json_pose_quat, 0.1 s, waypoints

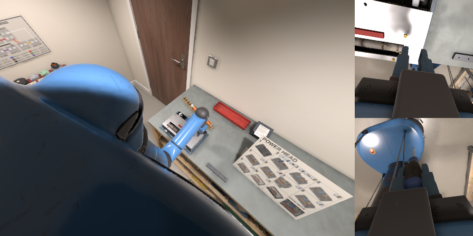R 140 -222 827, 0 0 -100, -9 -100 0, 30. L 464 230 976, 0 0 -100, 0 -100 0, 22. Base. Head 44 56. Camera 83 45 1757, 40 39 -83, 69 -72 0
{"right": {"position": [0.140, -0.222, 0.827], "rotation": [0.002, -0.999, 0.043, 0.000], "gripper": 0.030}, "left": {"position": [0.464, 0.230, 0.976], "rotation": [0.001, -1.000, 0.000, -0.001], "gripper": 0.022}, "base": [0.000, 0.000, 0.000], "head": [0.767, 0.979]}

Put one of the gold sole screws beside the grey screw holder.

{"right": {"position": [0.139, -0.219, 0.827], "rotation": [-0.003, -0.999, 0.043, 0.000], "gripper": 0.000}, "left": {"position": [0.463, 0.233, 0.976], "rotation": [-0.001, -1.000, 0.005, -0.002]}, "base": [0.000, 0.001, 0.000], "head": [0.754, 0.978]}
